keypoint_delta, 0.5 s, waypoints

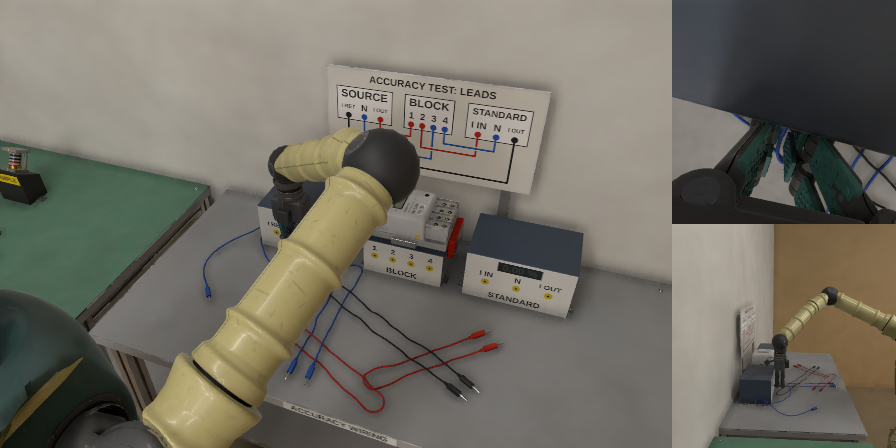R -136 908 1094, -1 100 -1, 93 0 -38, 11. Base. Camera 975, -2 61 79, 100 4 0

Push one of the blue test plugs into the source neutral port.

R505500509509500497488500506 B500500500
